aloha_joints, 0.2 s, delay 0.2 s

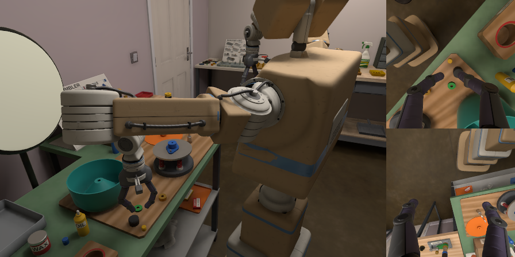R joints -23 137 37 121 -68 38 63, 317 -350 1157, 0 0 -100, 0 100 0, 126, tips 0 -74 146, 0 74 147. L joints 112 61 -128 125 -69 -2 29, 292 380 953, 0 0 -100, 50 87 0, 26, tips 0 22 145, 0 -21 146. Torso joints 578. Base. Camera -190 714 1495, 56 -70 -45, -78 -62 -1
[1.948, 1.073, -2.230, 2.174, -1.203, -0.042, 0.511, 0.21, 0.000, 0.022, 0.145, 0.000, -0.021, 0.146, -0.403, 2.396, 0.650, 2.107, -1.190, 0.655, 1.108, 1.00, 0.000, -0.074, 0.146, 0.000, 0.074, 0.147, 0.578, 0.000, 0.000, 0.000]

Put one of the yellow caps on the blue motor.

[1.737, 1.108, -2.154, 2.128, -1.150, -0.167, 0.413, 0.05, 0.000, 0.011, 0.143, 0.000, -0.005, 0.142, -0.411, 2.393, 0.649, 2.113, -1.185, 0.644, 1.113, 1.00, 0.000, -0.074, 0.146, 0.000, 0.074, 0.147, 0.582, 0.000, 0.000, 0.000]
